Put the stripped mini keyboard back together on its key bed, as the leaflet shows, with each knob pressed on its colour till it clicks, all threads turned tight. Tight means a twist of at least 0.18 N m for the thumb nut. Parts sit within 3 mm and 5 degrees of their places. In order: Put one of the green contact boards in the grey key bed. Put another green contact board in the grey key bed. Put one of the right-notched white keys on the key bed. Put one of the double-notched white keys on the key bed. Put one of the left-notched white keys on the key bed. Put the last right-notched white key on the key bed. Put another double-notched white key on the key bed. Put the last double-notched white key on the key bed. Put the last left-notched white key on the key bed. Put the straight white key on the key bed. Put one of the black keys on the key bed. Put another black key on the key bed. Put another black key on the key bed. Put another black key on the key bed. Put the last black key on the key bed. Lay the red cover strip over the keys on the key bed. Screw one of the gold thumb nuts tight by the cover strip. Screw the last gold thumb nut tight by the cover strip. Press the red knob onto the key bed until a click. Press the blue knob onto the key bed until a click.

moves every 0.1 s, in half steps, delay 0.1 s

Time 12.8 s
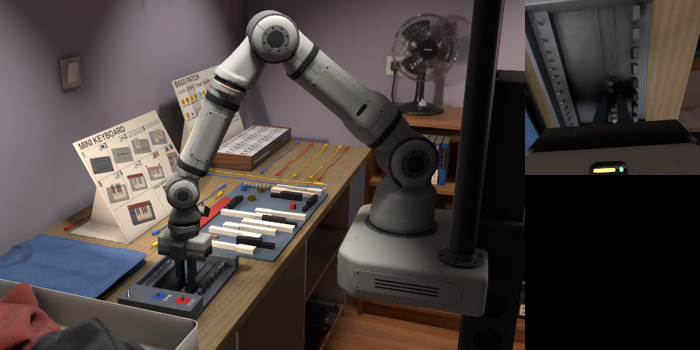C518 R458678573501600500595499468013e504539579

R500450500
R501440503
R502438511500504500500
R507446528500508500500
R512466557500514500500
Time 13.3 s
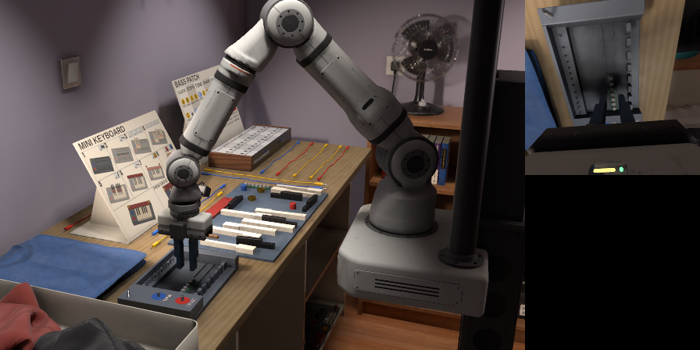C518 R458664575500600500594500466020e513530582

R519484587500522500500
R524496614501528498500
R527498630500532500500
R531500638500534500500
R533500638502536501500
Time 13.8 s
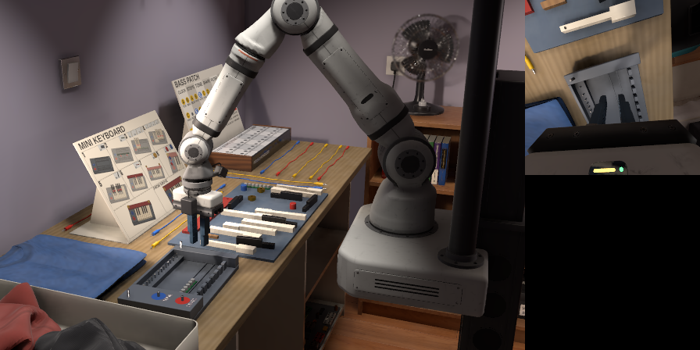C518 R465662607501600499581499441020e517527597

R530500639503536499500
R530500639503536499500
R530500639500536500500
R530500639502536501500
R530500639502534501500
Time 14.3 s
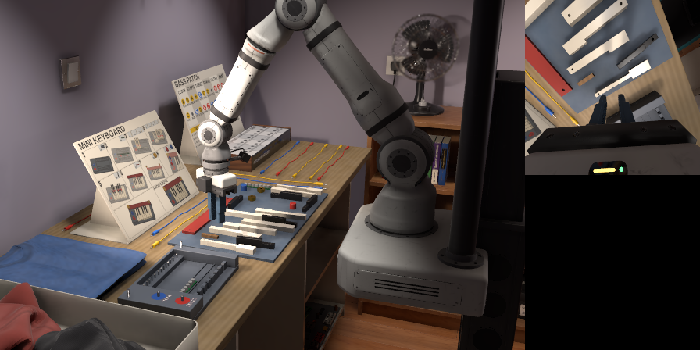C518 R473662642501600500559499419020e522527616

R530500639503534499500
R530500639501536498500
R529500641502536501500
R530500639502536501500
R530500639502534501500
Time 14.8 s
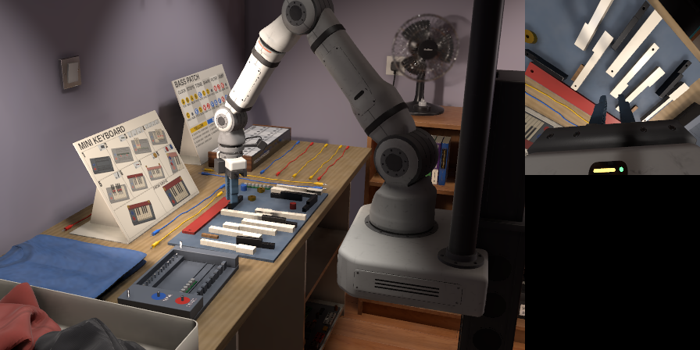C518 R481662674500600500534499406020e527532634

R528500639502534501500
R528500639500536500500
R530498639500536500500
R530500639503536499500
R530500639503534499500
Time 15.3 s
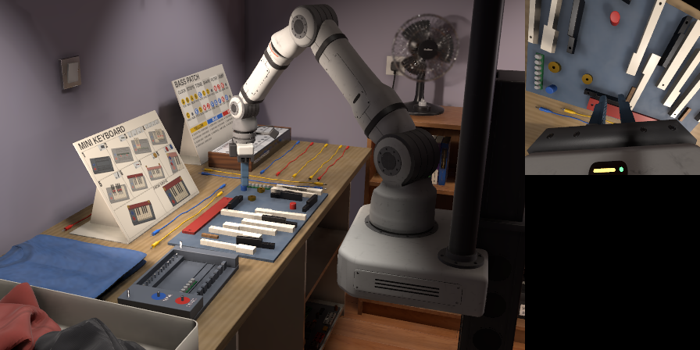C518 R488662709500600499503499400020e531543653

R529502637502534501500
R530512633502534501500
R529524624502532501500
R522538603500526500500
R514546575500520500500
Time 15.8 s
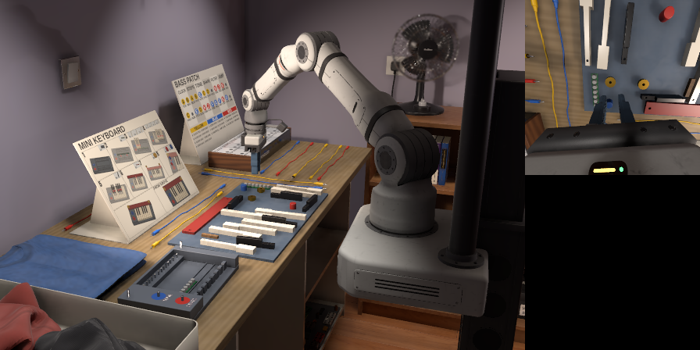C518 R496668743500600499474499404020e535563670

R507544542
R502534518502504501500
R501518504
hold
hold
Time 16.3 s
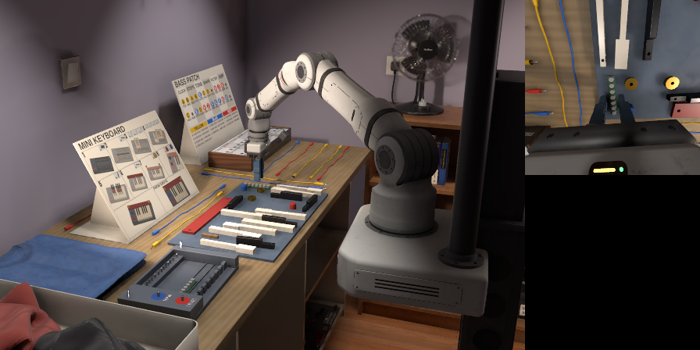C518 R497674747500600500470500404020e535572674

hold
hold
R500506500
R500512500
R502522501
R502526501
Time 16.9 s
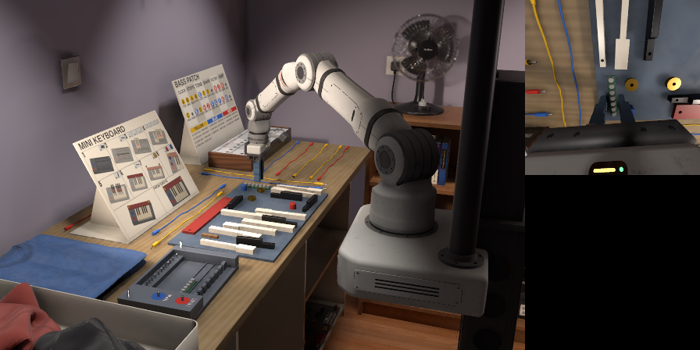C518 R497677747500600500471500404020e535573674

R500524500
R500518500
hold
hold
R500500500
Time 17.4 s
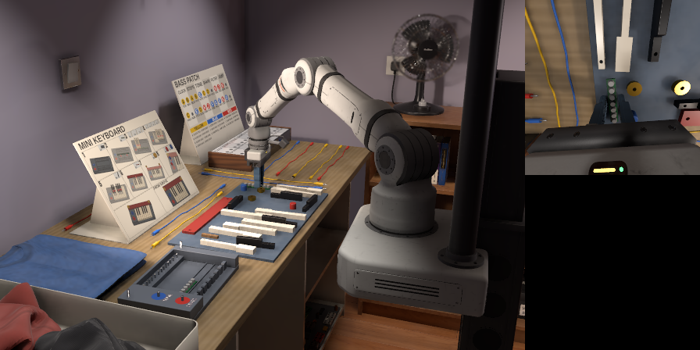C518 R497680747500600500471500404020e535575675

R500500500500502500487
hold
hold
hold
R500500500500498500496
hold
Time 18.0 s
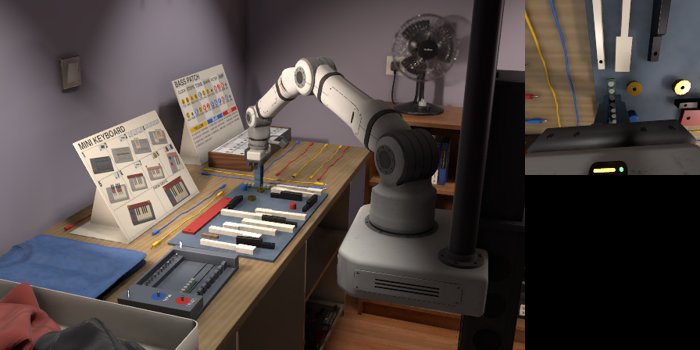C518 R497680747500600500470500404009e535576675

hold
R500500500500500500504
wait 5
R500486500
R501470498
R499448496
R498436489500498500500
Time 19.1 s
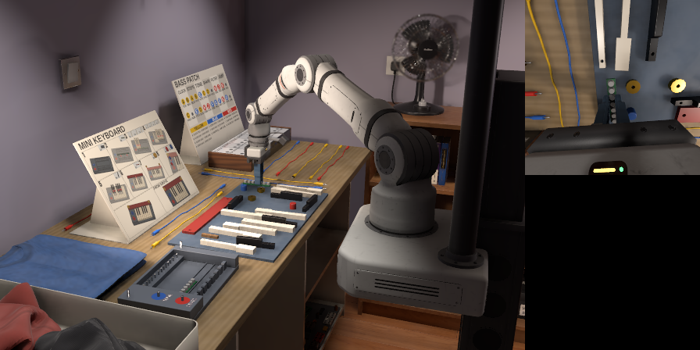C518 R497675747500600500471500404009e535572674

R493434466500490500500
R487440439500482500500
R481458407500472500500
R477478382500466500500
R474494366498462499500
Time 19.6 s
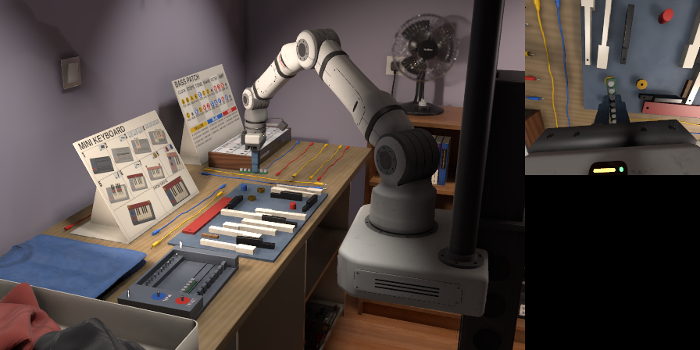C518 R493662725500600501492500400009e534552662

R472498361499460497500
R472500361499458497500
R470500361500458500500
R472498361499458502500
R472498359498460499500
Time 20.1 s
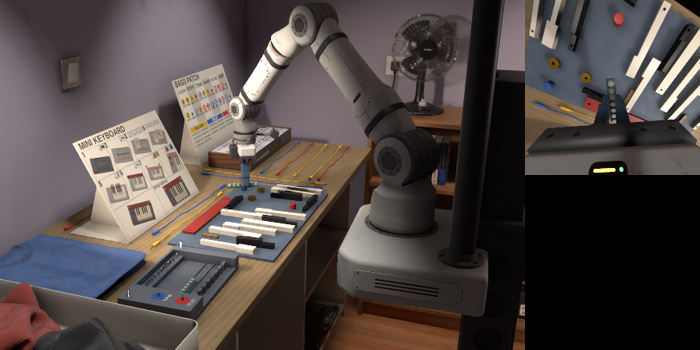C518 R485662690500600501528501404009e530537644

R472500361498460499500
R472502361498460499500
R472500361498458499500
R472498361498458499500
R470500361500458500500
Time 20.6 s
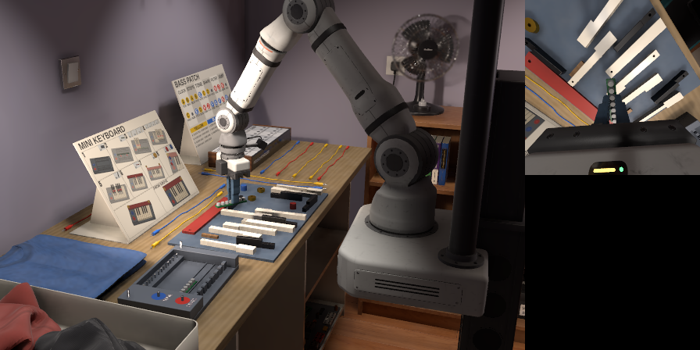C518 R478662655501600501561500420009e525529626

R470500361500460500500
R472500359498460499500
R472500359497460501500
R470500361497460501500
R469500362498460499500
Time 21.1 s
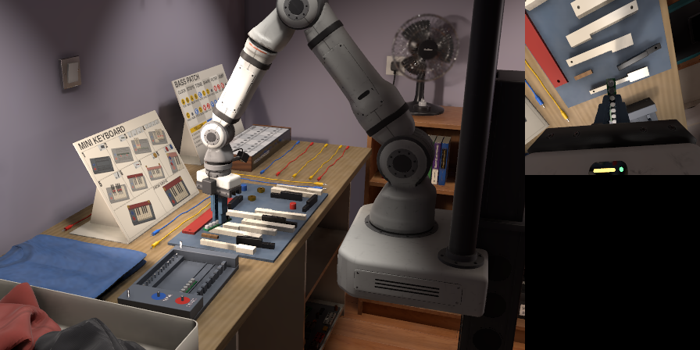C518 R470662619501600501585500447009e520526607

R472504372498462499500
R477510384498466499500
R481522413497474501500
R484534442497484501500
R492536474498492499500
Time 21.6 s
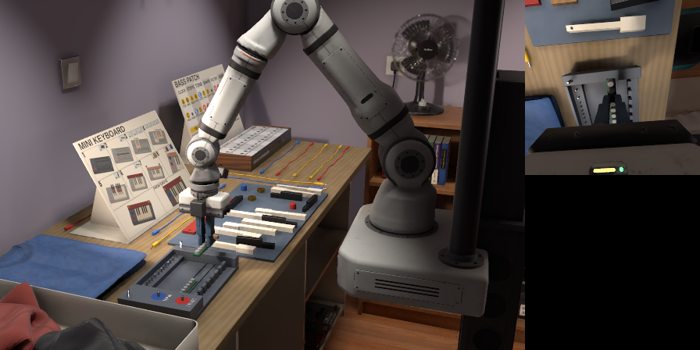C518 R466668596501600500595499468009e515528594

R497528490
R500514500
hold
R500500500
R500500500
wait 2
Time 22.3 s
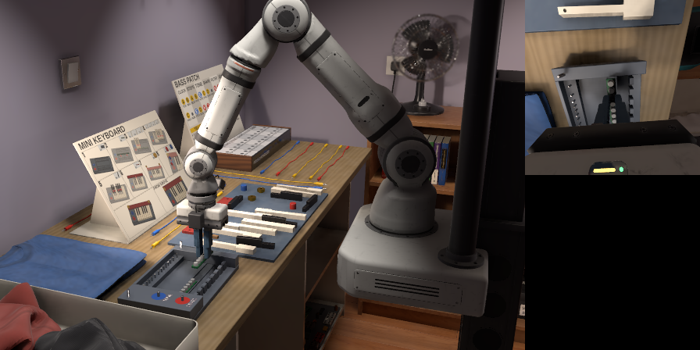C518 R465670596501600500595499469009e512531593

hold
R500504500
R501510498
R501518498
R501522498
R500524500
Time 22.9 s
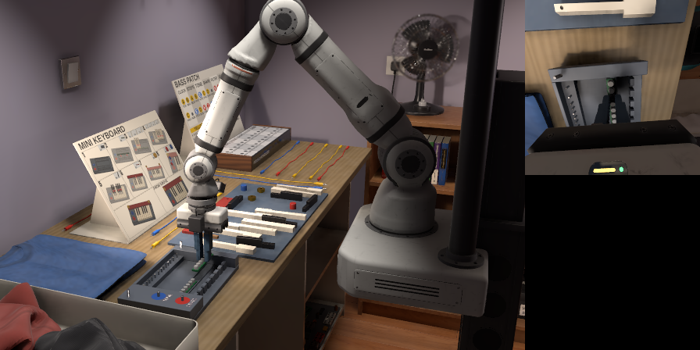C518 R466674596501600500595499468009e510533593

R500524500
R500520500
R500514500501500503500
R500510500
R500508500
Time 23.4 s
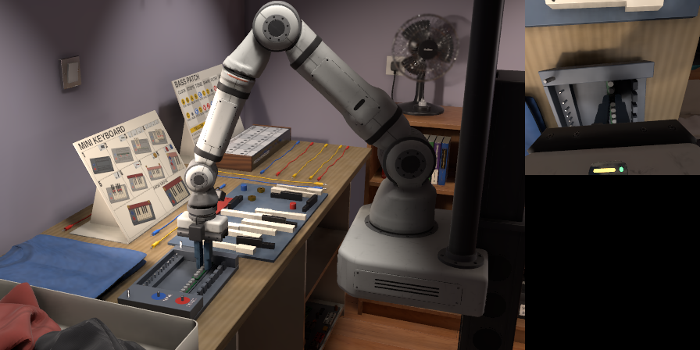C518 R466678596500600500595500468009e507536593

hold
hold
hold
R500500500500500500510
R500500500500500500505
hold
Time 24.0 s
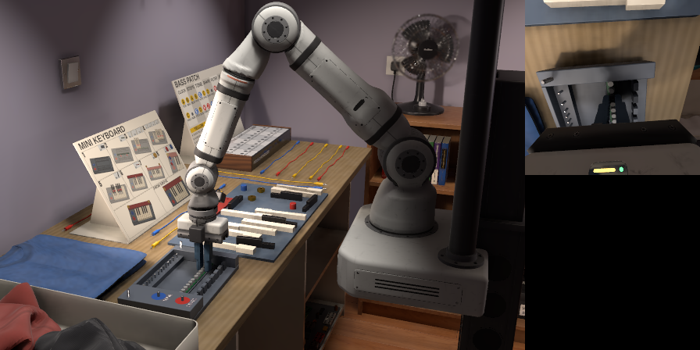C518 R465679596500600500595500469018e506536593

hold
hold
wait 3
R500486500
R500470500500500500511
R502450501
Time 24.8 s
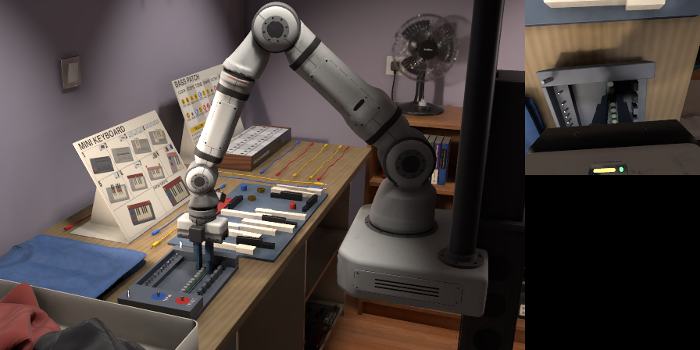C518 R465677596500600500595500469014e508534593

R503440503500502500500
R504438514500508500500
R505446529501514498500
R509466558501530498500
R512484587500544500500
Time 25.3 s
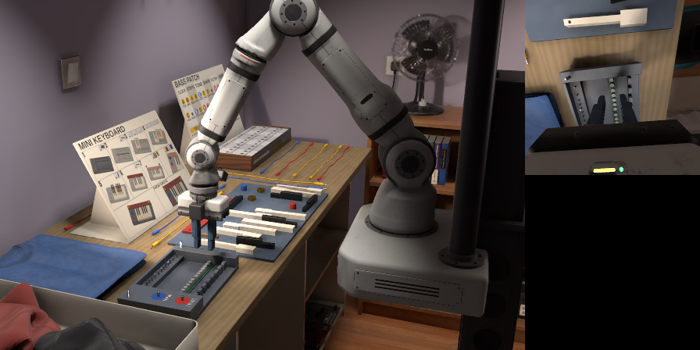C518 R466663602501600501591500458025e517526596

R517496616500558500500
R518498631500566500500
R520500638500570500500
R521500641500570500500
R521500643502570501500
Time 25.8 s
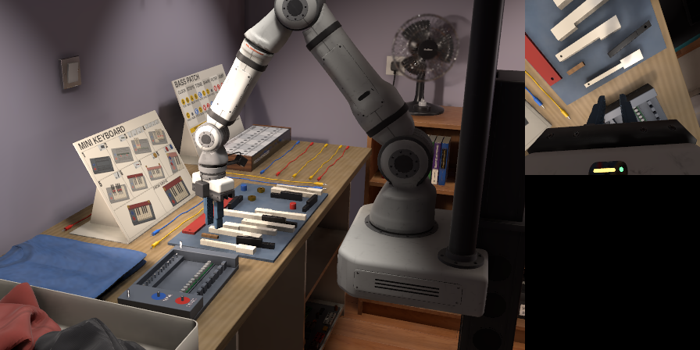C518 R471662630500600500559499420025e521527614

R519500640502572501500
R519500640502572501500
R519502640500570500500
R521512636500568500500
R518524627502564501500
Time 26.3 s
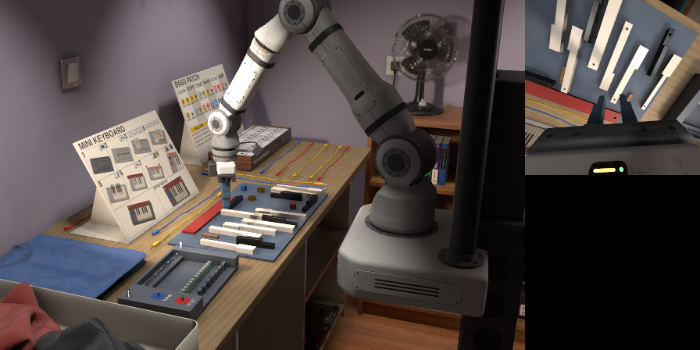C518 R476662666500600499501499400025e524533632

R515538605503552499500
R509546577502538501500
R507542542500522500500
R502532518500510500500
R501516504
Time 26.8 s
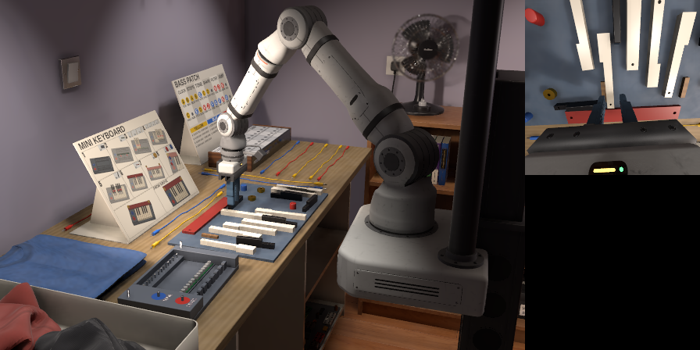C518 R479672686500600499466499406025e523543644

hold
R500500500502500501500
hold
hold
hold
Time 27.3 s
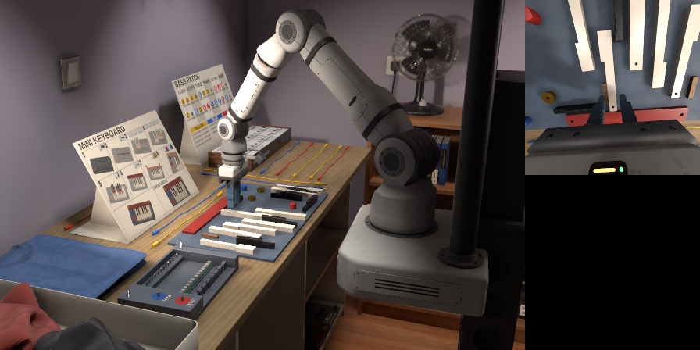C518 R479673686500600500465500406025e522543644

R500504500
R499512502
R499520502
R499522502
R500520500
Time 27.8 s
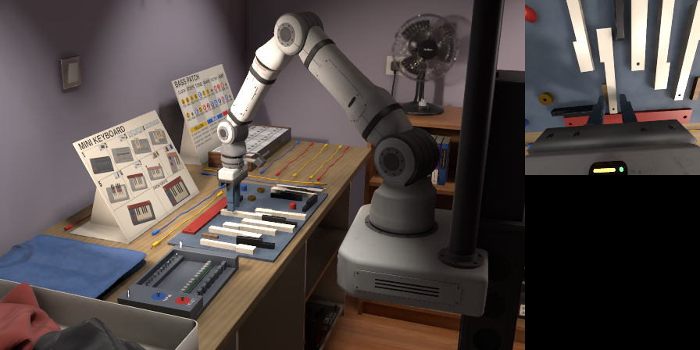C518 R479677687500600500466500406025e521545646

R500516500
hold
R500502500
R500500500500502500475
hold
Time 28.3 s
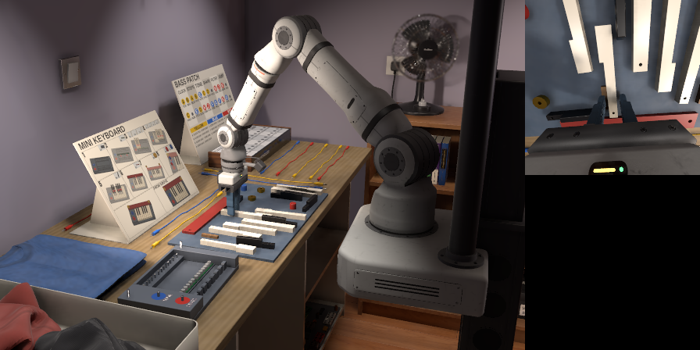C518 R479679687500600500465500406025e520547646

R500500500500500500500
hold
hold
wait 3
R500486500
R500470500
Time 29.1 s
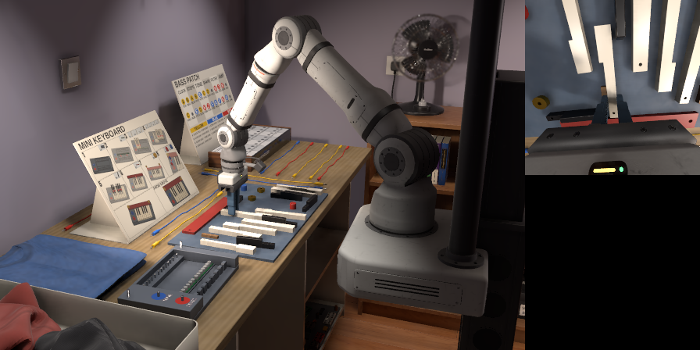C518 R479679687500600500465500406015e521546646

R499450497
R499440489
R491436470
R485444446
R474462415
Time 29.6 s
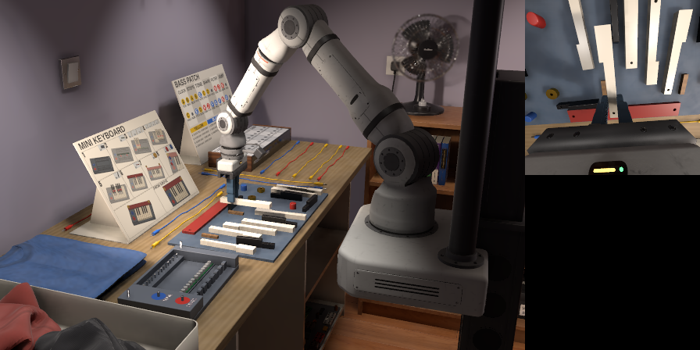C518 R478666683500600500465500406015e524537639

R466482391
R460496376498498499500
R459500374
R462500372
R460498372
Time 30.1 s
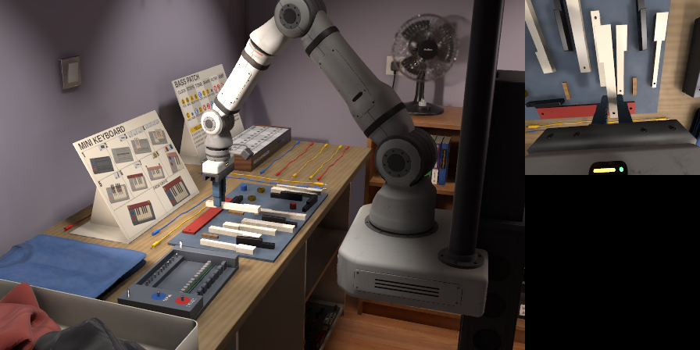C518 R468662654500600500466500406015e519531622

R460500370
R460500372
R460500372500498500500
R460498372
R460500372
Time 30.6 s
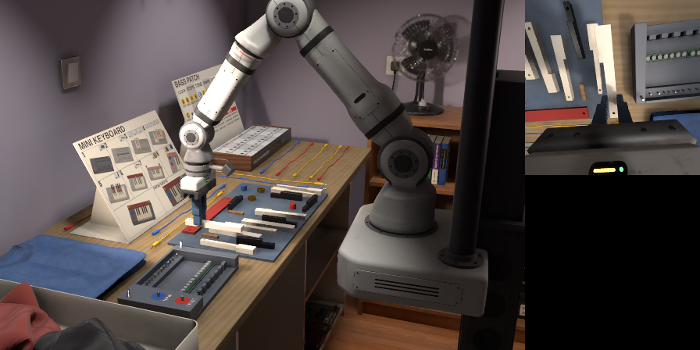C518 R457662618501600501467501406015e514530605

R460500372
R460500372
R460500372
R462500372498498499500
R462500377
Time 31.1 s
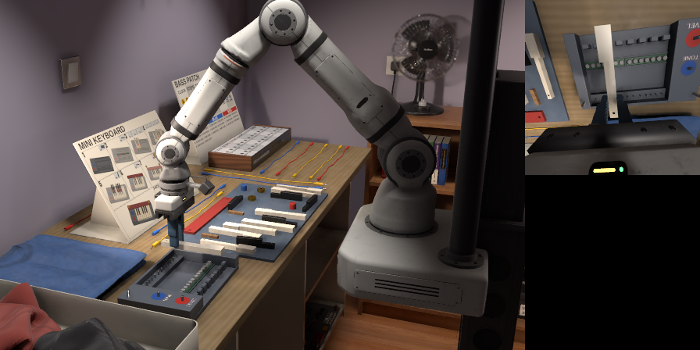C518 R448662589501600501467501406015e508534587

R467504393
R474510417
R483524450
R492534474
R497534490
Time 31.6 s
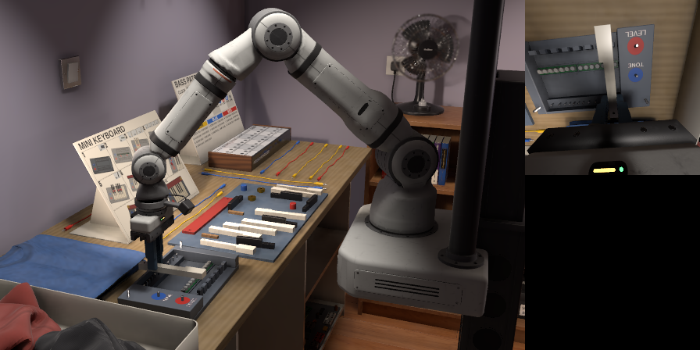C518 R441667567501600501467501405015e504540577

R499526497
R500514500
hold
hold
hold
